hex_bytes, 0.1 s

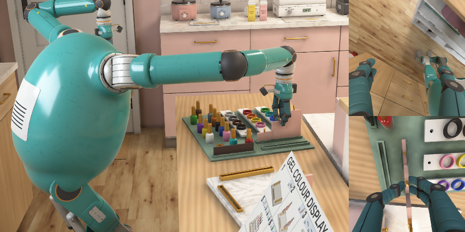R 351 668 1741, -1 100 4, -21 -4 98, 2, tips 0 -10 144, 12 9 146, -12 9 146. L -308 532 2202, 0 100 0, 53 0 -85, 126, tips 0 75 145, 12 -74 147, -12 -74 147. Base. Camera 750, -1 34 94, 100 4 0

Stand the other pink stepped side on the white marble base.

8117B9734800800800FFF800800800800800800800800800800800800800800800000800800800800800800800800800800800800
